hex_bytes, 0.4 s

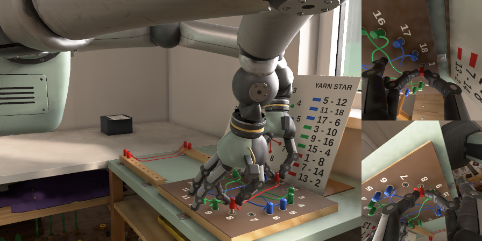R 103 259 615, -9 96 25, -99 -7 -10, 7, tips 0 -12 144, 23 78 145, 0 12 146, -23 78 145. L 235 259 775, -4 96 -27, 98 8 15, 7, tips 0 13 145, 23 -77 145, 0 -12 147, -23 -78 145. Base. Camera 313, 0 17 99, 100 0 0

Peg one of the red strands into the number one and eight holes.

8127F8846800800800FFF800800800800800800800800800800800800814803842800800800FFF800800800800800800800800800800800800800800800
